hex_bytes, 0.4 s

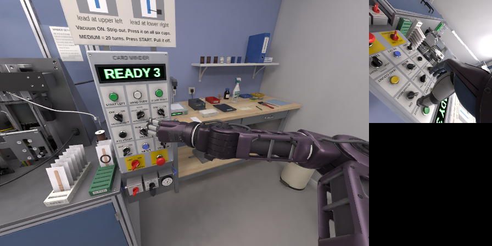R -66 186 374, -35 0 94, -93 12 -34, 65, tips 13 0 105, 18 77 106, 3 79 105, -10 79 102, -24 80 89. Base. Head -20 26. Camera 496, 0 44 90, 100 0 0

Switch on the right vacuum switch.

7E47D88A17FD7F45269B28018B38037FF75280380174C80180174D80180B734819800800800800800
